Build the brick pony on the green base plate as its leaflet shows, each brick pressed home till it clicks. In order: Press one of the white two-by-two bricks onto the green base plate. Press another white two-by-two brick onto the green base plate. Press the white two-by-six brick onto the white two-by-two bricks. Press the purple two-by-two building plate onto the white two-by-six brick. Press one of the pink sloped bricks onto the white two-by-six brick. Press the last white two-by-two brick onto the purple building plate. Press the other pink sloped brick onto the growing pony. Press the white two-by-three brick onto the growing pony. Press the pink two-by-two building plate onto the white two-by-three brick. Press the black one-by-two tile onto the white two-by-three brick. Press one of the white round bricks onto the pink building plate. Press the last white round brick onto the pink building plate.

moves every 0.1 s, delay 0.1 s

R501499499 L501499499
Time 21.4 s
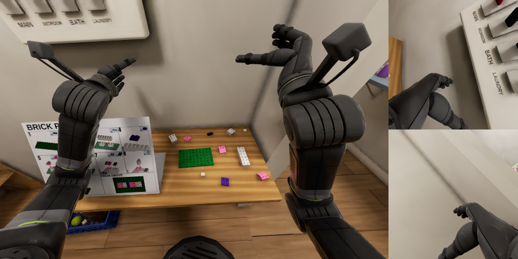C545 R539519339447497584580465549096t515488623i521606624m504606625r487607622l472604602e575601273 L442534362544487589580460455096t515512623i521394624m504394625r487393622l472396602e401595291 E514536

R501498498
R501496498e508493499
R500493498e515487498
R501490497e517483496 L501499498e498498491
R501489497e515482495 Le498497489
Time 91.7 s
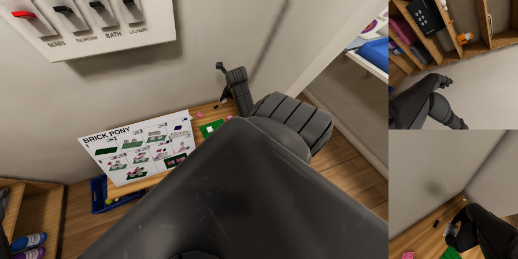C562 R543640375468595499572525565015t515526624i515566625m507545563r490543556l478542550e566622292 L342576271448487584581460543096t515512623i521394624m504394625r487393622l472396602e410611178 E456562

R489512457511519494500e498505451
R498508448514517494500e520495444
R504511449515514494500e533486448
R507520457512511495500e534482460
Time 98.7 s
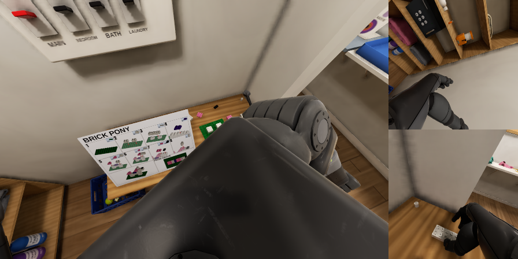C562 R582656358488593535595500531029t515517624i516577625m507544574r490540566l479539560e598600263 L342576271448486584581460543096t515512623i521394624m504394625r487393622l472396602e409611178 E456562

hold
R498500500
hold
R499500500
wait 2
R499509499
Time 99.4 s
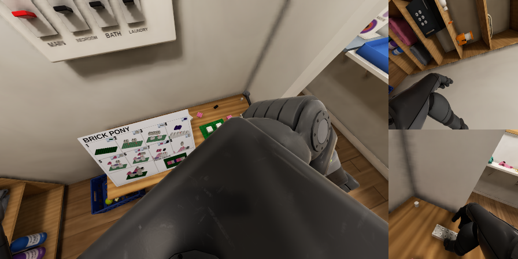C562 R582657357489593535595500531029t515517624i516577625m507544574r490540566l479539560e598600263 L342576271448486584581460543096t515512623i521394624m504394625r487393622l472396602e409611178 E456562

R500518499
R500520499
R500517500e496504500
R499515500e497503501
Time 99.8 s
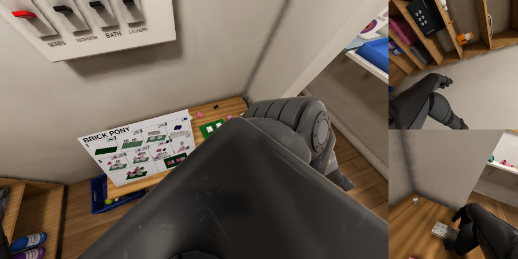C562 R582663357489593535595500531029t515517624i516577625m507544574r490540566l479539560e596602262 L342576271448486584581460543096t515512623i521394624m504394625r487393622l472396602e409611178 E456562

R499512500t500502500i500497500e497503501
R499507500t500505500i500495500e498502499
Re499501499
Rt500504500i500495500
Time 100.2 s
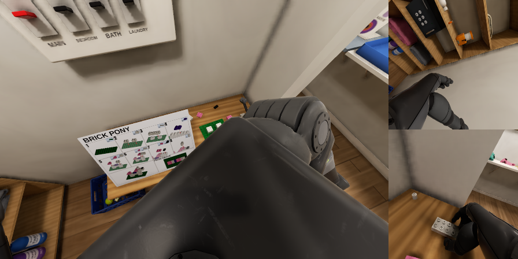C562 R582668357488593535595500531026t515519624i516574625m507544574r490540566l479539560e595603263 L342576271448486584581460543096t515512623i521394624m504394625r487393622l472396602e410611178 E456562

Rt500503500i500495500
Rt500503500
Rt500503500i500495500
Rt500504500i500495500
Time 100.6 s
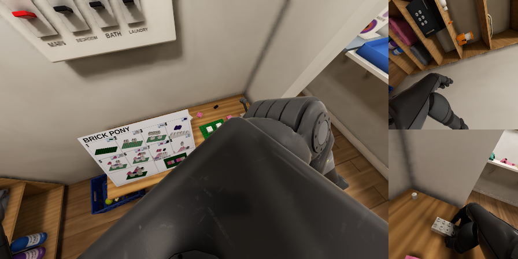C562 R582668357488593535595500531019t515523624i516569625m507544574r490540566l479539560e595604263 L342576271448486584581460543096t515512623i521394624m504394625r487393622l472396602e410611178 E456562

Rt500503500i500496499
Rt500512497i501488496m500500498r500500498l500501498
Rt502521494i503480493m500500497r500500497l501500497
Rt502524492i503478492m500500497
Rt502524492i503477492m500500497r500500497l501501497
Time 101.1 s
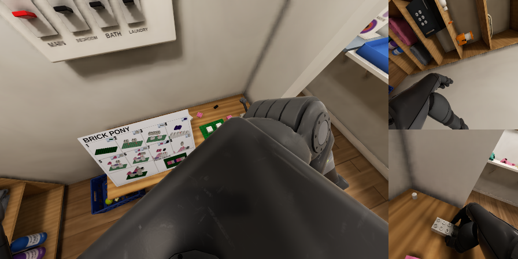C562 R582668357489593535595500531015t515525624i515566625m507544572r490540565l479539558e595604263 L342576271448486584581460543096t515512623i521394624m504394625r487393622l472396602e410611178 E456562

Rt502524493m500500497r500500497l501500498
Rt502523493i504477492m500500497l500500498
Rm500500497r500500497l500500498
hold
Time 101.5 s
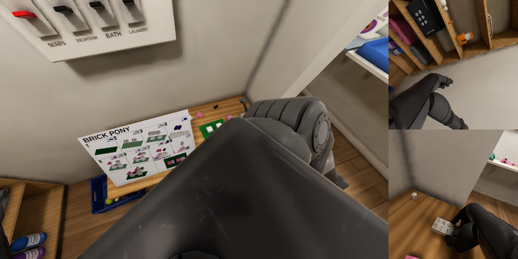C562 R582668357489593535595500531015t515525624i515566625m507544568r490540561l479539555e595604263 L342576271448486584581460543096t515512623i521394624m504394625r487393622l472396602e410611178 E456562

Rm500500497r500500497l500501498
hold
Rm500500497r500501498l500501498
R500498500
R499491500
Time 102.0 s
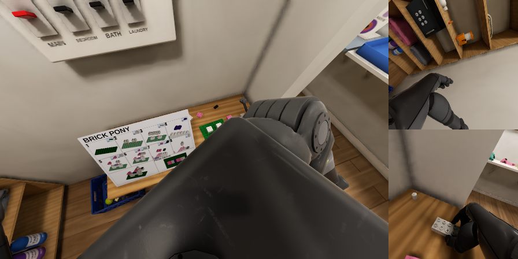C562 R582668357489593535595500531015t515525624i515566625m507544564r491540558l479541552e595604263 L342576271448486584581460543096t515512623i521394624m504394625r487393622l472396602e410611178 E456562

R499481501m500501499r499501499l500501499
R498470502500499500500e511489501
R497462505499496501500e516483504
R492456510498489503500r500502499e522475509
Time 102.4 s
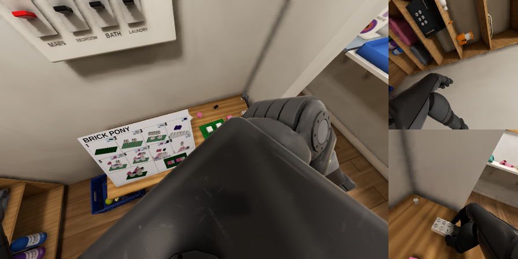C562 R582659357488593535595500532015t515525624i515566625m507545563r490541557l478542551e597601262 L342576271448486584581460543096t515512623i521394624m504394625r487393622l472396602e410610178 E456562

R485455516496481506500e521475511
R479460518495474506500e512486510
R476468517494471505500e504497509
R474478512495469504500e498505507
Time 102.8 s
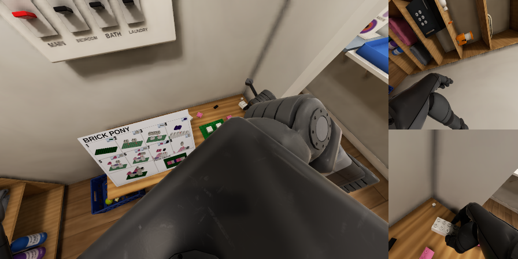C562 R576643362475593525584508554015t515525624i515566625m507545563r490543556l478542551e604593266 L342576271448486584581460543096t515512623i521394624m504394625r487393622l472396602e409611178 E456562

R472486507497468502500e498504505
R471496497499468500500e496505497
R468503489502468499500e498501492
R466511482504468499500e495504484
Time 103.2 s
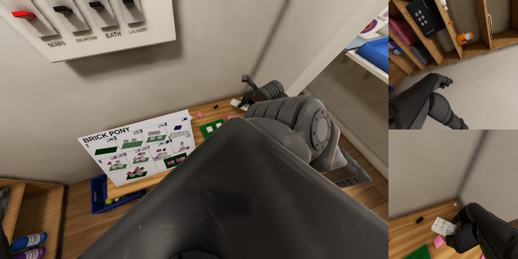C562 R563637363465593504547514587015t515525624i515566625m507545563r490543556l478542551e603595269 L342576271448486584581460543096t515512623i521394624m504394625r487393622l472396602e409611178 E456562

R464517477505468499500e498500483
R462520475506469500500
R461523474505469501500
R461525475504470503500
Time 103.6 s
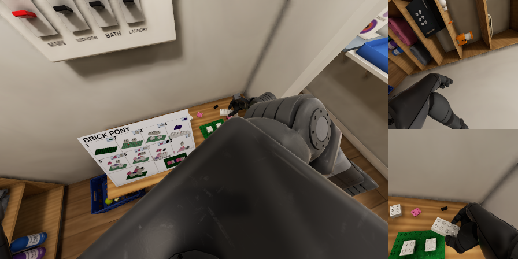C562 R550643355466594496509507599015t515525624i515566625m507545563r490543556l478542551e603594264 L342576271448486584581460543096t515512623i521394624m504394625r487393622l472396602e410611178 E456562

R463525478504472503500
R470522483502478502500
R479517488501485502500
R489510494500492501500
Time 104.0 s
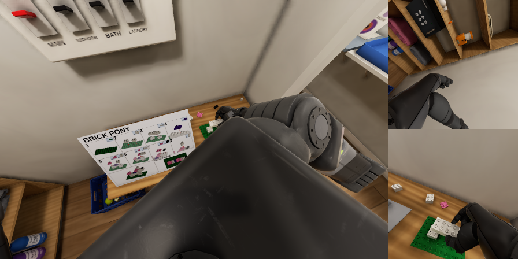C562 R534654344466593487467501594015t515525624i515566625m507545563r490543556l478542551e606590269 L342576271448486584581460543096t515512623i521394624m504394625r487393622l472396602e409610178 E456562

hold
hold
hold
R499502501500500501500
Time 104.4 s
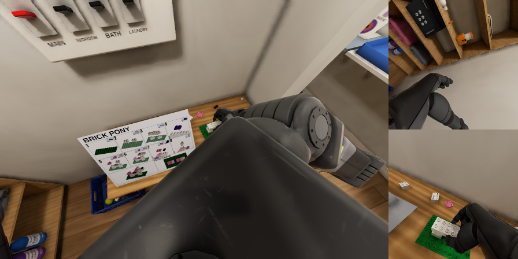C562 R532656343466593485463501593015t515525624i515566625m507545563r490543556l478542551e607589272 L342576271448486584581460543096t515512623i521394624m504394625r487393622l472396602e409610178 E456562

R499506501500499501500
R499508501
R499507501
R499506500
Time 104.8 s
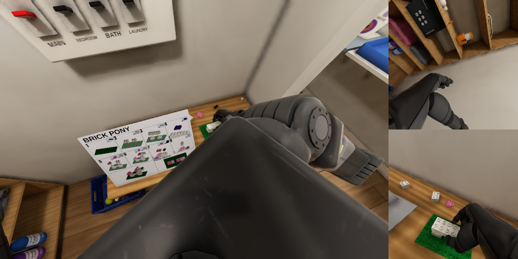C562 R532659344465593485462500593015t515525624i515566625m507545563r490543556l478542551e607589273 L342576271448486584581460543096t515512623i521394624m504394625r487393622l472396602e409610178 E456562

R499504500
R500503501t501524492
R500503501
R499504501
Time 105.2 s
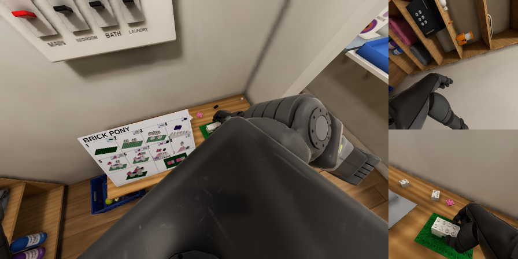C562 R532661344465593485462501593015t515526624i515566625m507545563r490543556l478542551e607590273 L342576271448486584581460543096t515512623i521394624m504394625r487393622l472396602e409610178 E456562

R499504500
hold
hold
R499504500t502526491i505474490
R500505500t502529490i505472489
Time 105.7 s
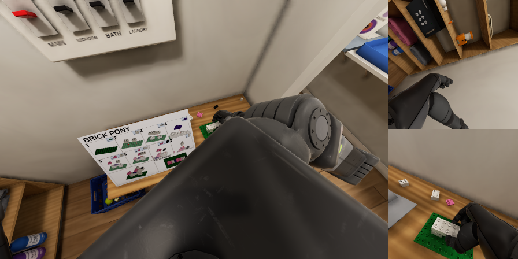C562 R532661344465592486462500593015t515526624i515566625m507545563r490543556l478542551e607590274 L342576271448486584581460543096t515512623i521394624m504394625r487393622l472396602e409611179 E456562

R500508499i504471488
R500509498
R500511498500499499500t500530489
R501513498
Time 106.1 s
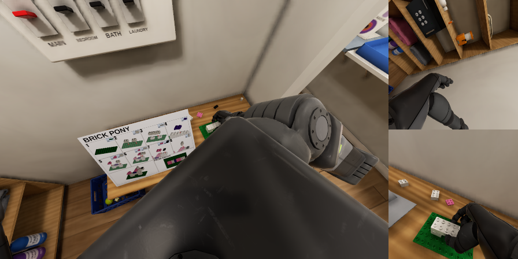C562 R532662344464592486463500593015t516526624i518566625m507545563r490543556l478542551e606591274 L342576271448486584581460543096t515512623i521394624m504394625r487393622l472396602e409611179 E456562

R501514498t502529490
R502514497
R502514497
R502513497
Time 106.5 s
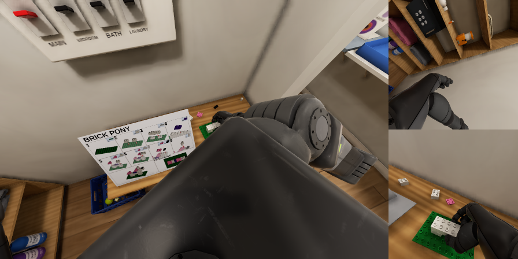C562 R532663345464593487462499593015t517526624i519566625m507545563r490543556l478542551e606591274 L342576271448486584581460543096t515512623i521394624m504394625r487393622l472396602e410611179 E456562

hold
R502511497
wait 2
R501509497t500515496i500485495
R501508498t499500500i500499500
R500505499t500499500i500501500
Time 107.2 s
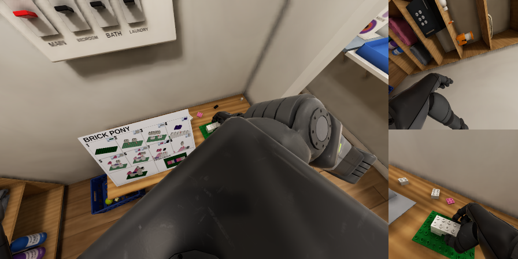C562 R532664345464592487462499592015t518526624i519566625m507545563r490543556l478542551e606591274 L342576271448486584581460543096t515512623i521394624m504394625r487393622l472396602e410611179 E456562

R499502499t500498500i501501500
R499500499t500499500i500502500
R498499500t500498500i500502500
R498498500t499494500i499507500m500499504r500498504l500499503
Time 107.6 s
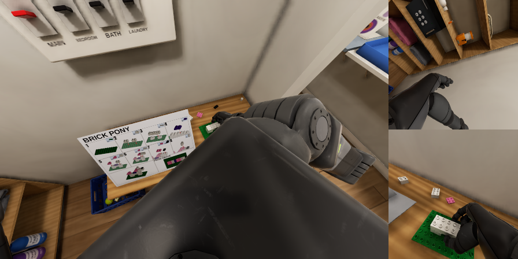C562 R532664344466593486462500592019t518523624i519568625m507545563r490543556l478542551e606591274 L342576271448486584581460543096t515512623i521394624m504394625r487393622l472396602e409610178 E456562

R499497500t498495500i498506500m500499506r500499503
R499489500i497505500r500498507l501498506
R499481501m499500506r500500504l500499504
R499480500t499500500m499500506r500500504l500500503
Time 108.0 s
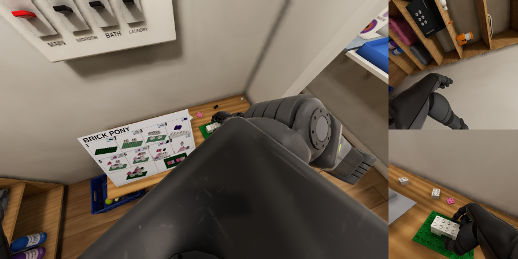C562 R532663344465593486462500592026t517518624i517574625m507544567r490542559l478541553e606591273 L342576271448486584581460543096t515512623i521394624m504394625r487393622l472396602e409610178 E456562

R498483499r500500502l500500502
R498490499r500500502
Ri499500500
Rr500499501l500500501
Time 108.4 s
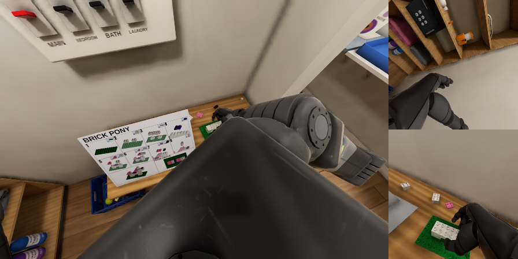C562 R532655344465593486462500592027t515518624i516575625m506544574r490541564l478540558e608589272 L342576271448486584581460543096t515512623i521394624m504394625r487393622l472396602e409610178 E456562

Rt500502500i500498500r500499502l501499502
Rt500505500i500495500
hold
Rt500504500i500495500
Rt500503500i500495500
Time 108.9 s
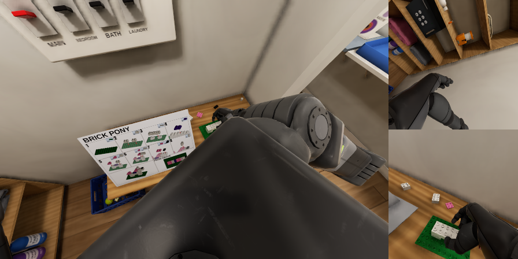C562 R532655344465593486462500592021t515522624i515572625m506544574r490540566l479539560e608589272 L342576271448486584581460543096t515512623i521394624m504394625r487393622l472396602e409610178 E456562

Rt500503500
Rt500503500i500495500
Rt500503500i500495500
Rt500503500i500495500
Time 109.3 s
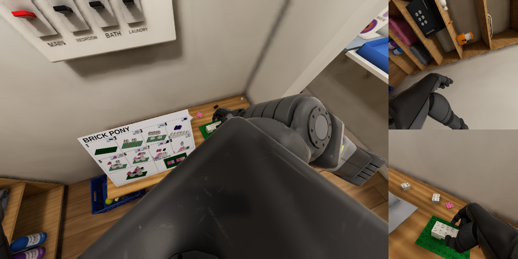C562 R532655344465593486462500592015t516525624i516567625m506544574r490540566l479539560e608589272 L342576271448486584581460543096t515512623i521394624m504394625r487393622l472396602e409610178 E456562

Rt499504500i500495500
Rt499504500i500495500
Rt499504500i500495500
Rt500504500i500495500
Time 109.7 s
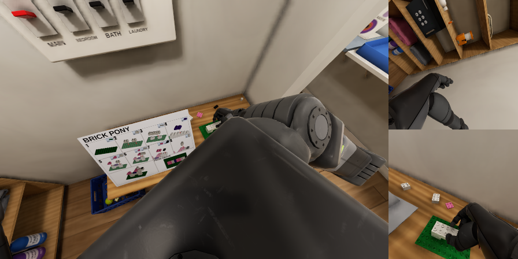C562 R532655344465593486462500592008t515529624i516561626m506544574r490540566l479539560e608589273 L342576271448486584581460543096t515512623i521394624m504394625r487393622l472396602e409610178 E456562

Rt500504500
Rt500504500
Rt500504500
Rt500502500
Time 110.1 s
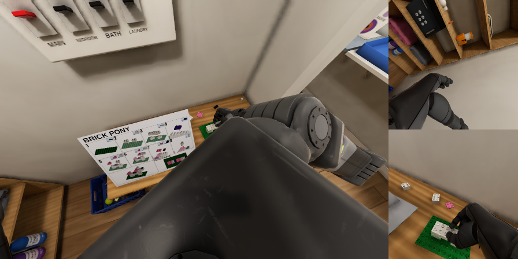C562 R532655344465593486462500592001t515534624i516557626m506544574r490540566l479539560e608589273 L342576271448486584581460543096t515512623i521394624m504394625r487393622l472396602e409610178 E456562

Rt501503499i501495498r500500499l500500499
Rt500501500i500500499r499500500
R499500500t500502499i500497499r500500499
Rt500506499i501495499m500500498r500500498l500501498
R499501501t501510497i502490497m500500497r500500497l501500497
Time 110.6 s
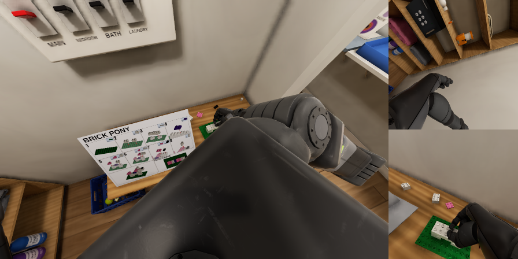C562 R532656343465593486462500592000t515537624i516554624m506544574r490540566l479539559e608589272 L342576271448486584581460543096t515512623i521394624m504394625r487393622l472396602e409610178 E456562

Rt501510496i502490496m500500497r500500497l501500497
Rt500498501i499505501m500500502r500500502l500500502
R499500500r500500502l500500502
Rl500500503
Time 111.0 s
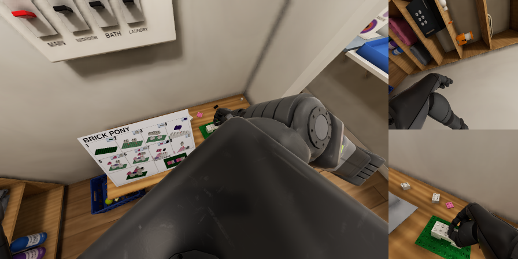C562 R532656344465593486462500592000t515539623i517553624m506544572r490540564l479539558e607589273 L342576271448486584581460543096t515512623i521394624m504394625r487393622l472396602e409610178 E456562

Rr500500501
hold
R499501501
R499502501
R500504500
R500505500
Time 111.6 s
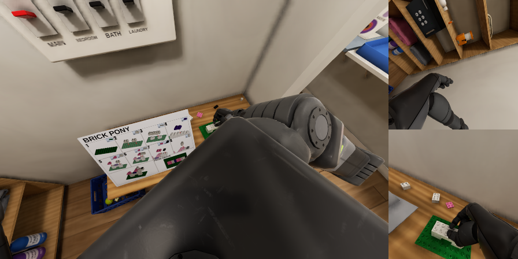C562 R531656344465593486462500592000t515538624i516556625m506544574r490540566l479539560e607589273 L342576271448486584581460543096t515512623i521394624m504394625r487393622l472396602e409610178 E456562

R500505500
R500506499
R500508499t499500500
R500510499i500502501
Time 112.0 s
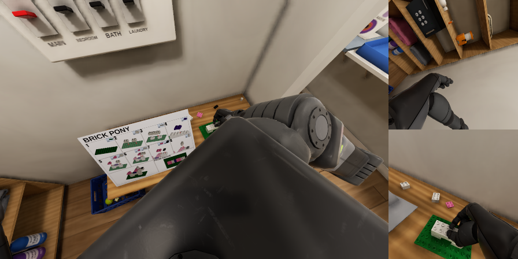C562 R532658344465593486462499592000t516537624i516555625m506544574r490540566l479539560e607589273 L342576271448486584581460543096t515512623i521394624m504394625r487393622l472396602e409611179 E456562

R500512499i499502501
R501514498t498501500
R501516497i499503501
R501518497
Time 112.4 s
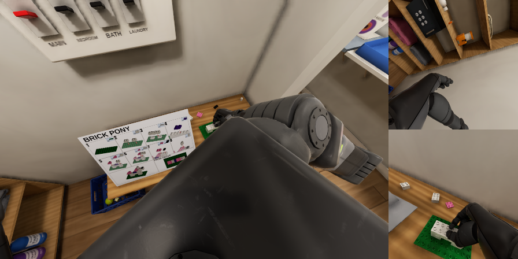C562 R531658345464592486462499592000t516536625i517554625m506544574r490540566l479539560e607589274 L342576271448486584581460543096t515512623i521394624m504394625r487393622l472396602e409611179 E456562

R502519496t498503499i499505502
Ri499506502
Rt497504499
Ri498507502
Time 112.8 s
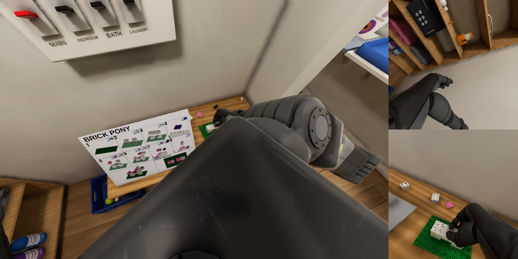C561 R532658346464592487462498592000t516535625i517553625m506544574r490540566l479539560e607589275 L342576271448486584581460543096t515512623i521394624m504394625r487393622l472396602e409611180 E456562

Rt496505499i498508502
Rt496506499
R501516497i498509503
R501513498t496506498
R501509499t496506498i498509502
R500506499t496506498i498512502
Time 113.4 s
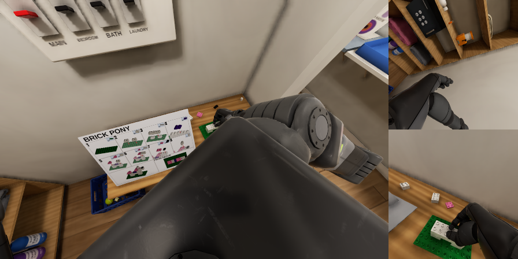C562 R532658345464592487462499592000t516536625i516555626m506544574r490540566l479539560e607589275 L342576271448486584581460543096t515512623i521394624m504394625r487393622l472396602e409611180 E456562

R499501502t496503498i498509500
R499498502
R499495502t497500499
R499491501t499498500i500499500
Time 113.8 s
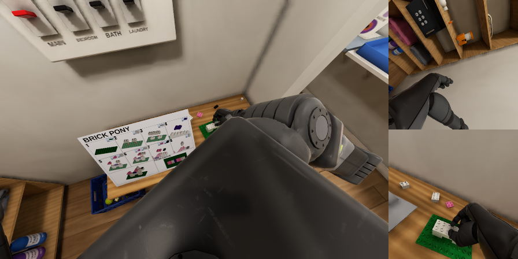C562 R532657344465593486462500592000t513540623i515565627m506544574r490540566l479539560e607589273 L342576271448487584581460543096t515512623i521394624m504394625r487393622l472396602e409610178 E456562

R499486500t502496501i501494499
R499481500
R498479500t503497501i501495499
R498480501e501497496
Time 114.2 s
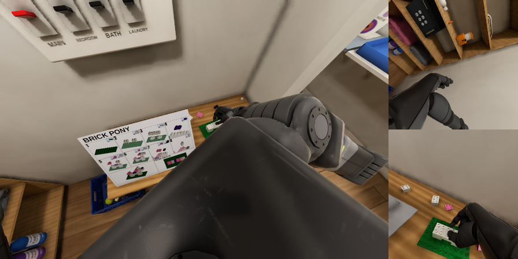C562 R532652344465593486462500592000t514537624i516560626m506544574r490540566l479539560e608588273 L342576271448486584581460543096t515512623i521394624m504394625r487393622l472396602e409610178 E456562

R499488501e499501495
Re499501497
R499499500
hold
hold
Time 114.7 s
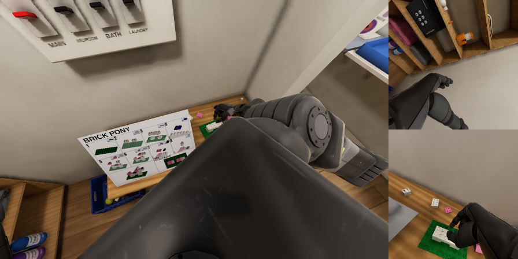C562 R531647344465593486462500592000t515536624i516558625m506544574r490540566l479539560e608587272 L342576271448486584581460543096t515512623i521394624m504394625r487393622l472396602e410611178 E456562

Rt500495502i499507502
Rt499481503i498523503
Rt500466502i499537500
Rt500462498i499539496
Rt501469496i501527495
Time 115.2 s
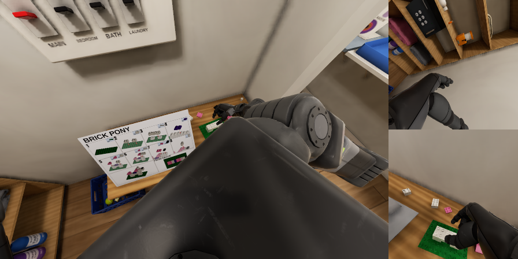C562 R531647344465593486462500592018t515525627i515572628m506544574r490540566l479539560e608587272 L342576271448486584581460543096t515512623i521394624m504394625r487393622l472396602e410611178 E456562

Ri501513497
Rt500492498
hold
R501500500t500502501i500497501
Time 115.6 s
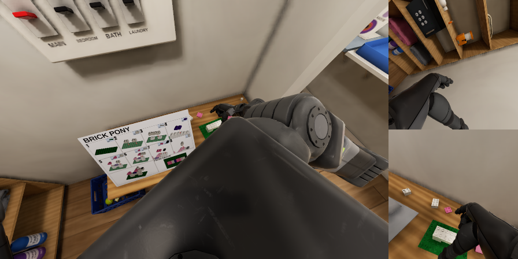C562 R531647344465593486462500592072t515489623i515606624m506544574r490540566l479539560e608587272 L342576271448486584581460543096t515512623i521394624m504394625r487393622l472396602e410611178 E456562

R508502497501502498500t500508501i500492502e496505485
R518506493501505495500t500512501i500488501e491510469
R529510486502507492500t500513500i500489500e482515451
R537513481503509489500e474515441
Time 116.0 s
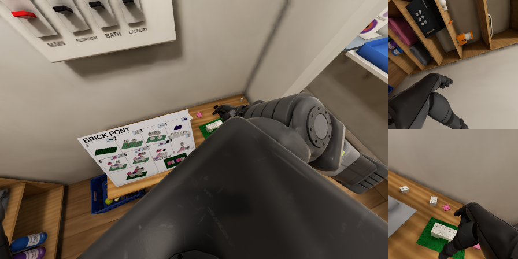C562 R535648343468594487465500594062t515494624i515597626m506544574r490540566l479539560e607589265 L342576271448487584581460543096t515512623i521394624m504394625r487393622l472396602e410611178 E456562

R541517477504510487500t500504499i500492491e473508442
R540519475503510486500t500501497i500488483e481495452
R538520474503509486500t500505493i501489483e483490458
R535519473503509487500t501511485i500498492
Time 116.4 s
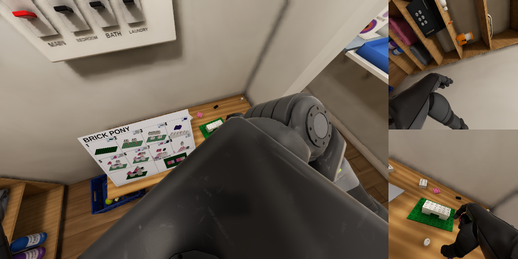C562 R552655334483598495478501598045t515504624i516582618m506544574r490540566l479539560e597592243 L342576271448486584581460543096t515512623i521394624m504394625r487393622l472396602e410611179 E456562

R527515478502507489500t500510484i500499497
R518510484501505492500t500506493i500499499
R509506492500503495500t499504503i501491497m500500498r500500498l500500498
R503502497t500501498i500499500m500499500r500500501l501500500
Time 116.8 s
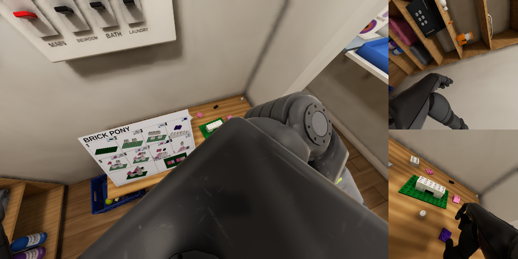C562 R564662325497600500488500599031t516515610i516578608m506544574r490540566l479539560e589590230 L342576271448486584581460543096t515512623i521394624m504394625r487393622l472396602e410611179 E456562

R500500501t500503497i500497500m500500499r500500499l500500499
Rt500497496i500504501m500500501r500500501l500500501
Rt500499497i500502500
Rt500499498
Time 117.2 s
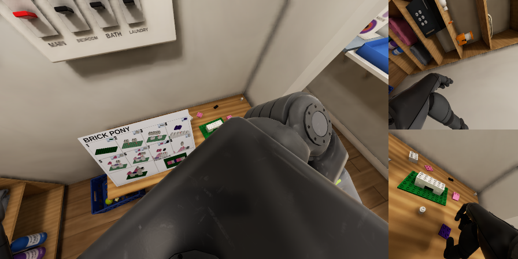C562 R566663324500600500490500599026t516518608i516574607m506544573r490540565l479539559e587590229 L342576271448486584581460543096t515512623i521394624m504394625r487393622l472396602e410611179 E456562

R500500501
R500500502
hold
hold
hold
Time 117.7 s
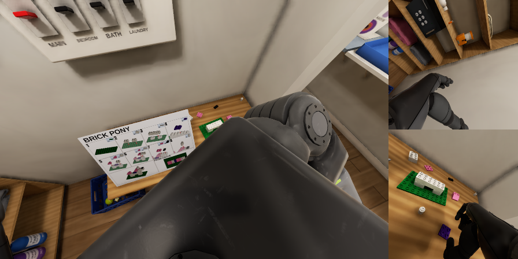C562 R566663324500600499490501599029t516517607i516577607m506544574r490540566l479539560e588590229 L342576271448486584581460543096t515512623i521394624m504394625r487393622l472396602e410611179 E456562

R499510500
R499519500501500500500
R499522501
R499520501
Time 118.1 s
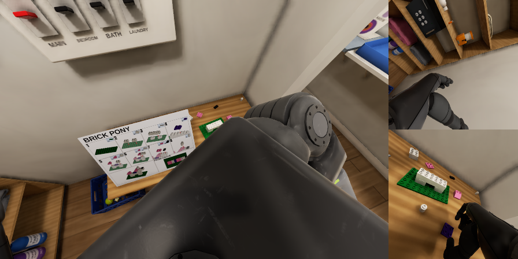C562 R566668324500600500490500599029t516517607i516577607m506544574r490540566l479539560e586592229 L342576271448486584581460543096t515512623i521394624m504394625r487393622l472396602e410611179 E456562

R499516501
R499512501
R500507500
hold
